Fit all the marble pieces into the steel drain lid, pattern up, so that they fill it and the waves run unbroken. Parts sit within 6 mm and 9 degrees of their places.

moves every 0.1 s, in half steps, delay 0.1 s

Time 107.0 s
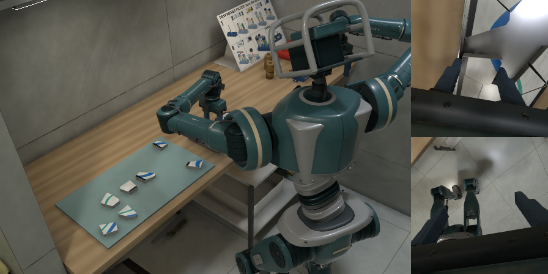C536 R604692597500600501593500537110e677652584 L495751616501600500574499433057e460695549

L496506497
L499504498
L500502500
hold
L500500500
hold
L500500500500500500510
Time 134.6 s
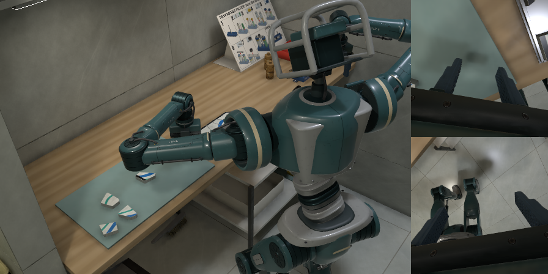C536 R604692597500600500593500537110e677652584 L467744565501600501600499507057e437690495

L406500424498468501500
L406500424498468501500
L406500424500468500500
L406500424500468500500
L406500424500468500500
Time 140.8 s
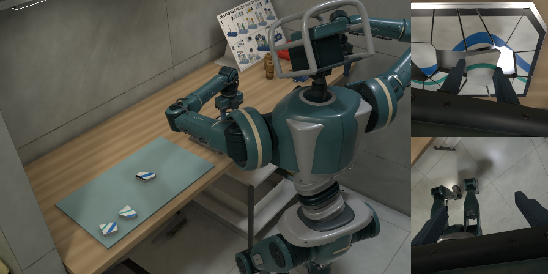C536 R604692597500600501593500537110e677652584 L512747615501600500583499556046e467697554

L500506500500502500500
L500514500
L499520498
L499516498500498500500
L498510501500496500500
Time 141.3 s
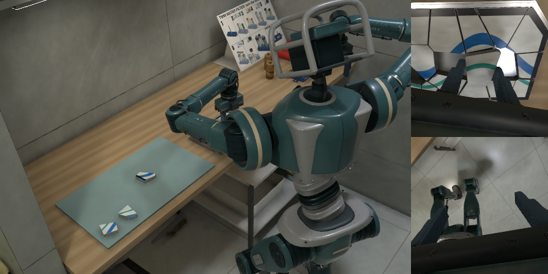C536 R604692597500600501593500537110e677652584 L512750615502600500583499556046e467698554

L499506503
L500504500
L500502500
hold
hold
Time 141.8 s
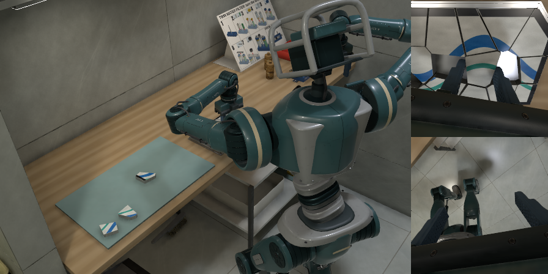C536 R604692597500600501593500537110e677652584 L511752615501600500582499557046e467699554

L500500500500500500521
hold
hold
hold
hold
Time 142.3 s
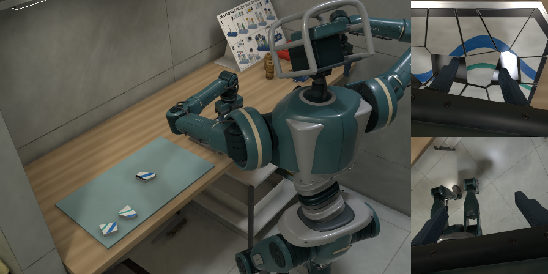C536 R604692597500600501593500537110e677652584 L511752615501600500582499557066e467699554

hold
L500498500
L500488500
L499478498500498500500
L493474490500488500500
L483474477500480500500
L468478458500470500500
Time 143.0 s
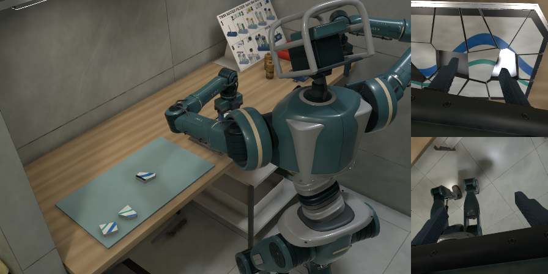C536 R604692597500600501593500537110e677652584 L511748614502600500580499560067e466698553

L455484438500462500500
L440492419499460498500
L431496406497460499500
L427498403498460501500
L426500401498460501500e444486392
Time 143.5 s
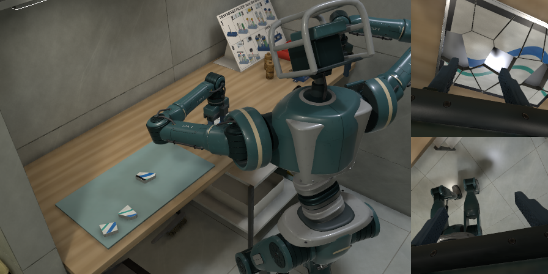C536 R604692597500600500593500537110e677652584 L497744596502600501555498584067e451697536

L428500400497460499500
L428500400497460499500
L426502401498460501500
L427502403500460500500
L427500403500460500500
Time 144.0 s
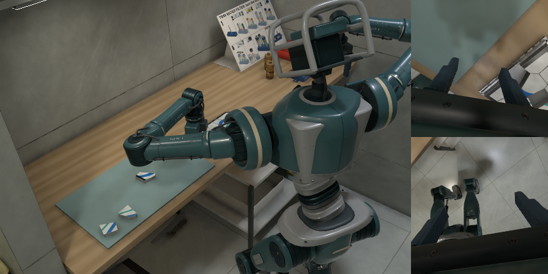C536 R604692597500600500593500537110e677651584 L476744569501600501519499598067e438693504

L429498402498460501500
L429500402498460501500
L426500401500460500500
L428500400499460498500
L429500402498460501500e549454405
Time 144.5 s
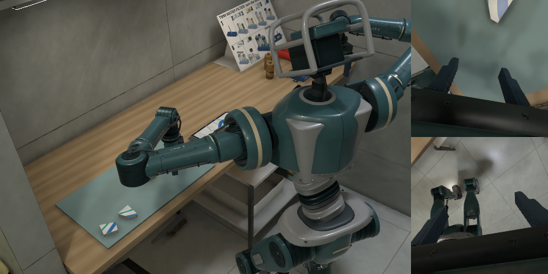C536 R604692597500600500593500537110e677651584 L456744542501600501480499598067e442680468

L427500403498460501500e553462417
L427500403500460500500e556464427
L428502400500460500500e553466439
L430504404498460501500e548474449
L438508415498460501500
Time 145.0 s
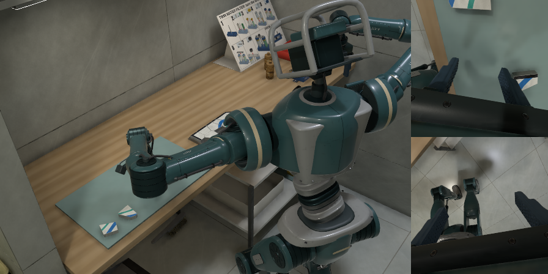C536 R604692597500600501593500537110e677652584 L436744515501600501444499583067e457668445

L447514428500462500500
L463514449500468500500
L477512469498476501500
L491506487498486501500
L498502496
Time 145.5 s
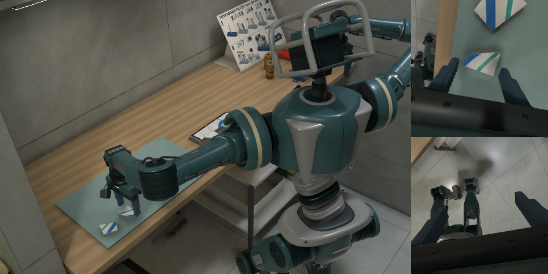C536 R604692597500600501593500537110e677652584 L423747498500600501421500561067e463665440

hold
hold
L501508502
L502518504
L500518504
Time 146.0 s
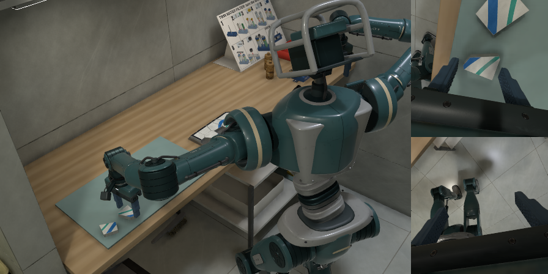C536 R604692597500600501593500537110e677652584 L423749498500600501419500559067e463665440

L499514503
L500508500
hold
hold
L500500500500500500484
hold
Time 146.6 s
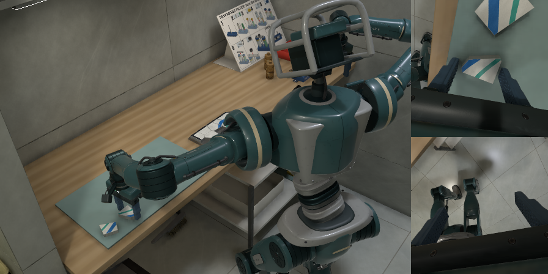C536 R604692597500600501593500537110e677652584 L423751499500600501419500559067e461665441

hold
hold
L500498500
L500486500500500500493
L501474502500502500500
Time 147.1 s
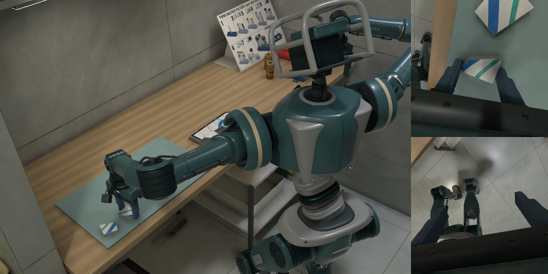C536 R604692597500600501593500537110e677652584 L423751499500600501420500559056e461665441

L507470510500512500504
L516472521500524500500
L532478542500542500500e493510504
L545486562500558500500
L557492580500566500500
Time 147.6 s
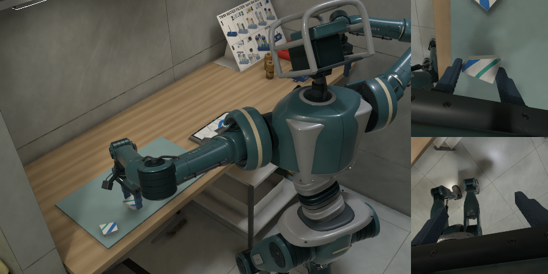C536 R604692597500600501593500537110e677652584 L428744505500600501437499577056e462665441

L567496591502566499500
L572498595502566499500
L572498595500566500500
L570500596500566500500
L570500596500564500500
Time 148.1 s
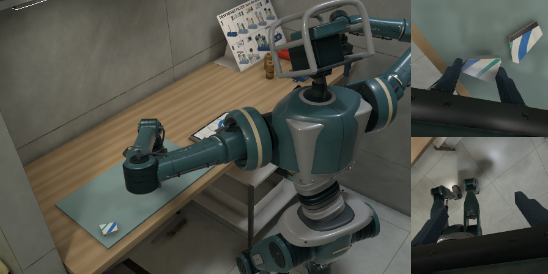C536 R604692597500600501593500537110e677652584 L447743530500600501496499600056e450672454

L572500595500564500500
L571500593502566499500
L570500596502566499500e474552619
L570500596500564500500e484546625
L572500595500564500500e496540627
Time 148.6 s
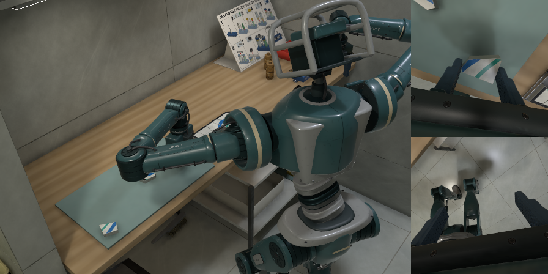C536 R604692597500600501593500537110e677652584 L467743557500600501556499583056e438687483

L572502595500566500500e508530628
L572500595502566499500e520524626
L571498593502564499500
L572500595502566499500
L572500595500566500500
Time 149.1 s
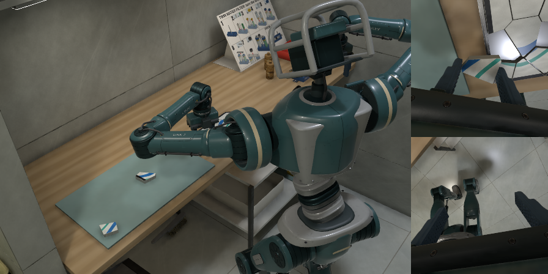C536 R604692597500600501593500537110e676652584 L487743583501600500594499533056e442695518

L572500595502566499500
L569500594502566499500
L570502596502566499500
L569506594502566499500
L563510582502566499500
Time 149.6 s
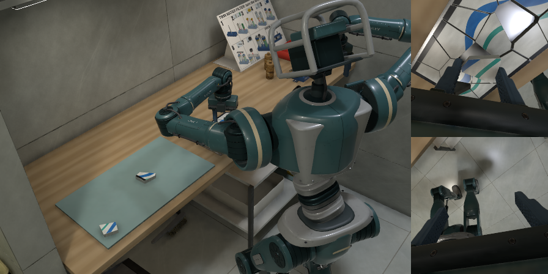C536 R604692597500600501593500537110e676652584 L508744609501600500596499471056e459696547

L552510570502562499500
L534512550503548501500
L519512531503530501500
L508508514502514499500
hold
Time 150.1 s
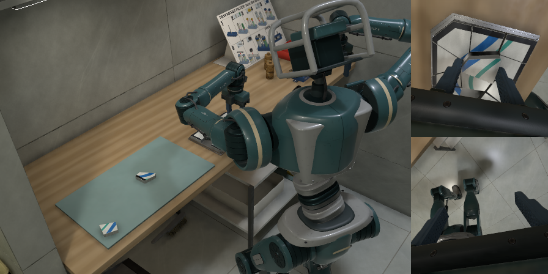C536 R604692597500600501593500537110e676652584 L518747623501600500573500432056e475695561

hold
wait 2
L500502500
L500506500
L500510500
L500514500
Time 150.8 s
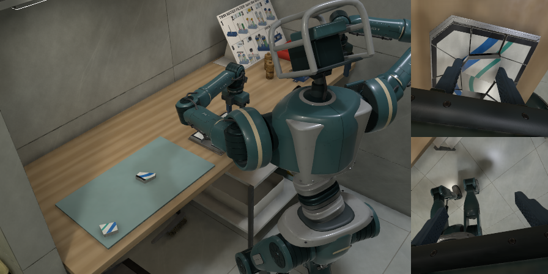C536 R604692597500600501593500537110e677652584 L518748623501600500573499432056e475695561

L500512500
L500510500
hold
hold
hold
L500500500500498500510
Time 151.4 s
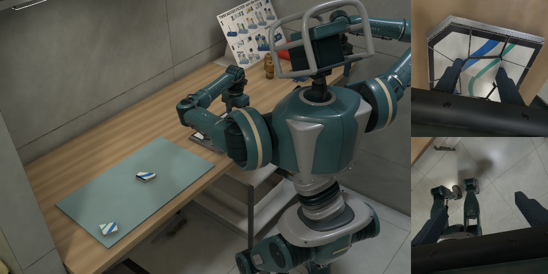C536 R604692597500600501593500537110e677652584 L518750623501600500573499432056e475697561

L500500500500498500506
hold
hold
L499494498
L500484500
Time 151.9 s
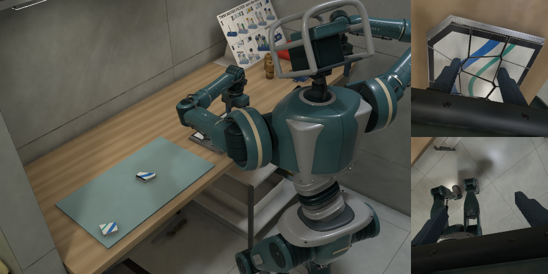C536 R604692597500600501593500537110e677652584 L518750623501600500574499432062e475697561

L495478496500506500500
L488478486500514500500
L471480472500520500500
L451486456500524500500
L434492438500524500500
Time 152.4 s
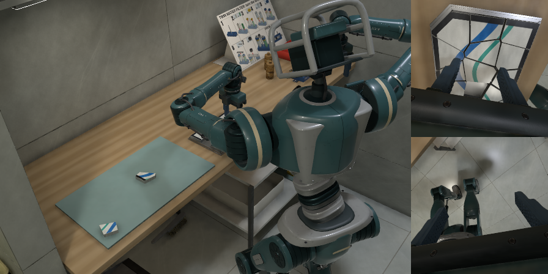C536 R604692597500600501593500537110e677652584 L514745619501600501565500424062e471694558

L422496424500524500500
L414498417499524498500
L411498416497524499500
L414500417498524501500
L413500415498524501500
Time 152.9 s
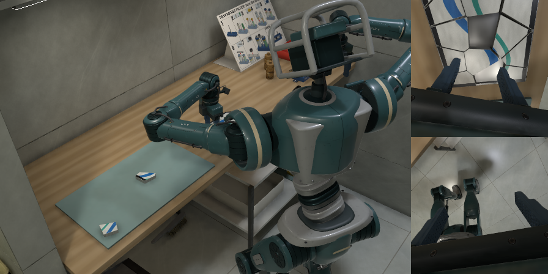C536 R604692597500600500593500537110e677652584 L491744598501600501546501411062e450694537

L411500416498524501500
L411500416498524501500
L413502415499524498500
L413500415499524498500
L412500418498524501500
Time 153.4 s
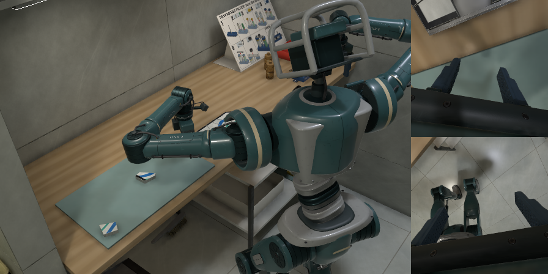C536 R604692597500600500593500537110e677652584 L467744574501600501524501403062e438690507

L412500418498524501500
L414502417500524500500
L414504417500524500500
L419508421498524501500
L430510433498524501500
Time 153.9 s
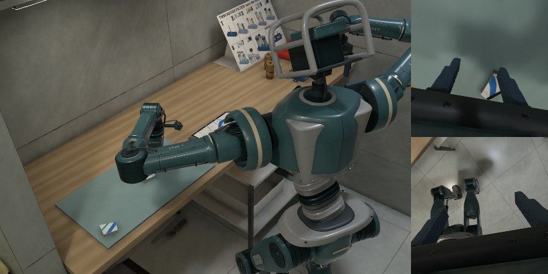C536 R604692597500600501593500537110e677652584 L442744552501600501501501400062e439684478

L445512448500524500500
L466514466500522500500
L481512481498516501500
hold
hold
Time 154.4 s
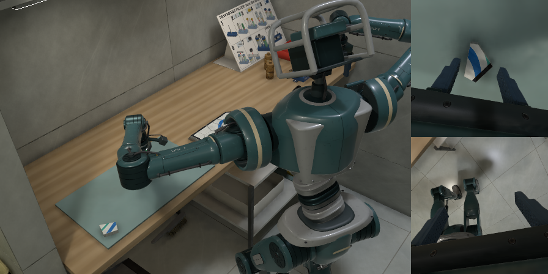C536 R604692597500600501593500537110e677652584 L431748541501600501482501402062e442680467

hold
L497504499500502500493
L496510497
L497516499
L498518501
L500512500
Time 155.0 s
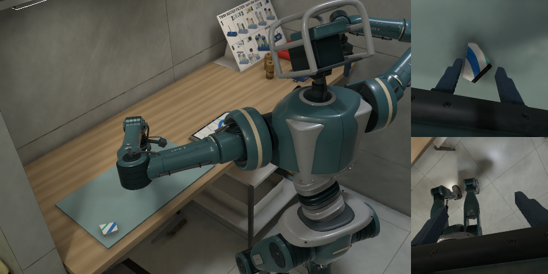C536 R604692597500600501593500537110e677652584 L431750541501600501481501402055e442681467

hold
L500500500
hold
L500500500501500502484
hold
hold
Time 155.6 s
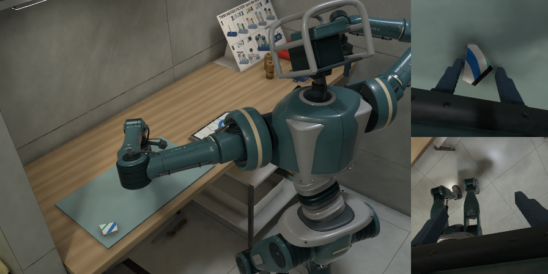C536 R604692597500600501593500537110e677652584 L431751541500600501482501402055e442681468

hold
L500498500
L500488500
L501476502500500500492
L509470509500502500500
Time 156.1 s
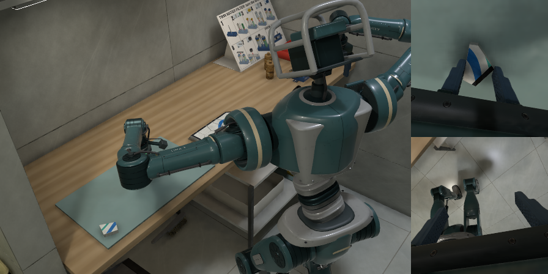C536 R604692597500600501593500537110e677652584 L431750541500600501482501402044e442681467

L521470518
L541478534499502498500
L560486552
L576492564500502500500
L584494571500502500500e481518574
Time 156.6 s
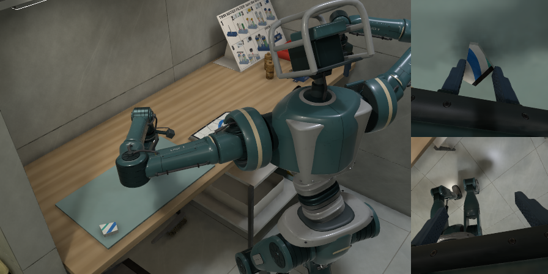C536 R604692597500600501593500537110e677652584 L440744548501600501480501402044e440682473

L589498572e485514586
L590498574502504499500e492520593
L589500572e499524598
L589502572e506522604
L587504573500502500500e513516609
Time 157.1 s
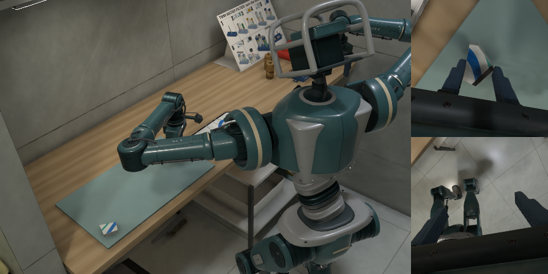C536 R604692597500600501593500537110e677652584 L464743568501600501478501403044e437688497

L587506571e521516605
L579508566500502500500e526516595
L566510555502502499500e528514576
L548512538502502499500e523514551
L529512523
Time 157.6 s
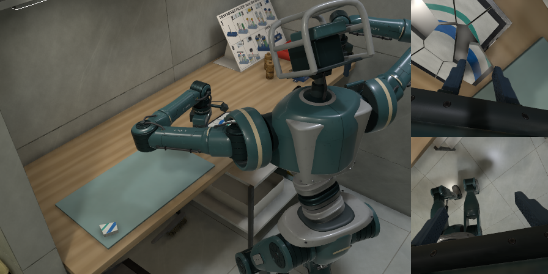C536 R604692597500600501593500537110e676652584 L487745586501600500476500403044e443693524

L513508511502502499500
hold
hold
hold
L500502500
L498504501498500501500
